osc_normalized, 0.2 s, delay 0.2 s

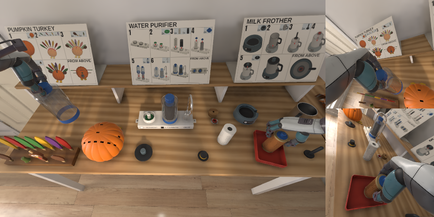R 412 -475 106, 1 0 -100, 86 51 0, 53, tips 21 18 153, 30 93 155, 5 92 154. L 764 413 404, 1 0 -100, -99 -17 -1, 37, tips 22 -29 153, 30 -88 155, 5 -84 154. Camera 272 104 741, 60 -15 -79, -30 -95 -4

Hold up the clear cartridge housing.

[0.000, 0.000, 0.000, 0.000, 0.000, 0.000, -0.10, 0.000, 0.000, 0.000, 0.000, 0.000, 0.000, 0.000, -0.007, 0.000, 0.000, 0.000, 0.000, 0.000, 0.000, 0.000, 0.63, 0.000, 0.000, 0.000, 0.000, 0.000, 0.000, 0.000, 0.000, 0.000]
